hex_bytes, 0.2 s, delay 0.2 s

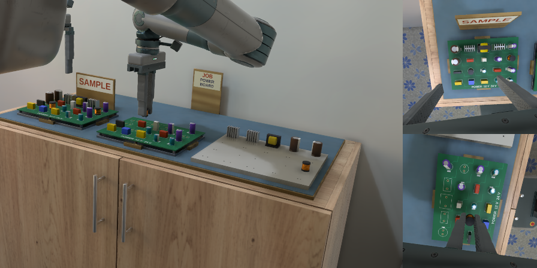R -134 352 1264, 0 100 -1, -43 -1 -91, 19. L -455 278 1425, 0 100 0, 94 0 -34, 128. Base. Camera 446, 2 31 95, 100 -8 0

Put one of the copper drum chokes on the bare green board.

7FA803879800800800E0F800800800800800800000800800800
